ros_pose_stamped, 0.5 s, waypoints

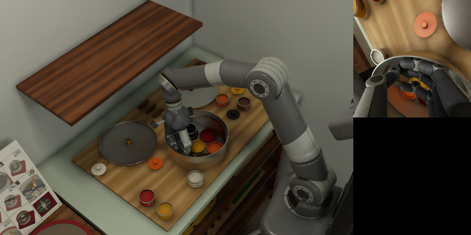R 545 -4 72, -26 19 -95, 77 -55 -32, 10, tips 0 -33 181, 30 -16 152, 0 -1 168, -30 -16 152. Base. Camera 4 872 1321, 37 -58 -73, -86 -50 -4
pose: {position: {x: 0.5448, y: -0.0037, z: 0.0723}, orientation: {x: -0.878, y: -0.451, z: 0.072, w: 0.145}}
gripper: {position: 0.0095}
thumb: {thumb_x: 0.0000, thumb_y: -0.0335, thumb_z: 0.1811}
index: {index_x: 0.0303, index_y: -0.0157, index_z: 0.1523}
middle: {middle_x: 0.0000, middle_y: -0.0007, middle_z: 0.1681}
ring: {ring_x: -0.0303, ring_y: -0.0164, ring_z: 0.1517}
base: {forward: 0.0000, left: 0.0000, turn_left: 0.000}

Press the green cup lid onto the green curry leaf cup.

pose: {position: {x: 0.5453, y: -0.0040, z: 0.0709}, orientation: {x: -0.878, y: -0.452, z: 0.071, w: 0.145}}
gripper: {position: 0.0220}
thumb: {thumb_x: 0.0000, thumb_y: -0.0549, thumb_z: 0.1801}
index: {index_x: 0.0303, index_y: -0.0161, index_z: 0.1518}
middle: {middle_x: 0.0000, middle_y: -0.0088, middle_z: 0.1655}
ring: {ring_x: -0.0303, ring_y: -0.0165, ring_z: 0.1517}
base: {forward: -0.0001, left: 0.0000, turn_left: 0.000}
